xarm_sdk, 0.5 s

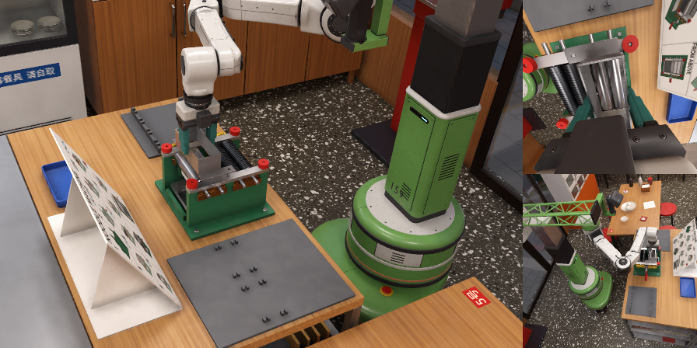R 758 48 1015, 0 0 -100, 100 2 0, 60. Base. Camera 1276 1260 1953, -40 -68 -61, -89 46 6
arm.set_servo_cartesian([758.2, 48.2, 1014.6, 180.0, 0.1, 91.1])
arm.set_gripper_position(539)
base.move(0.0, 0.0, 0.0)

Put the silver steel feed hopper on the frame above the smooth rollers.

arm.set_servo_cartesian([759.0, 47.5, 1006.9, 180.3, -0.3, 90.6])
arm.set_gripper_position(450)
base.move(0.1, -0.1, 0.0)
